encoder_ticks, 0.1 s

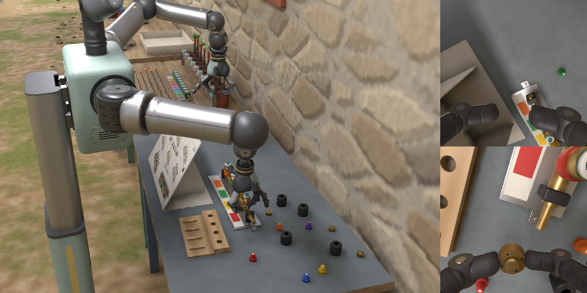R joints 88 41 -111 111 -69 -10 141, 458 -194 101, 2 0 -100, 95 30 2, 18, tips 0 -20 129, 23 78 145, 0 16 130, -23 78 145. L joints 123 46 -126 94 -77 21 -82, 558 340 309, 0 0 -100, 81 -58 0, 24, tips 0 22 129, 23 -102 129, 0 -20 130, -23 -102 129. Torso joints 859. Base. Camera -68 -1409 1006, 30 84 -45, 94 -34 0
3055,2510,779,3312,1268,1933,3657,18,0,-20,129,23,78,145,0,16,130,-23,78,145,3450,2574,614,3118,1168,2290,1110,24,0,22,129,23,-102,129,0,-20,130,-23,-102,129,859,0,0,2048

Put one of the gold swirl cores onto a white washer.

3055,2425,808,3253,1248,1960,3688,3,0,-16,127,23,78,145,0,8,127,-23,78,145,3450,2574,615,3119,1169,2290,1110,24,0,22,128,23,-102,129,0,-20,130,-23,-102,129,860,0,0,2048
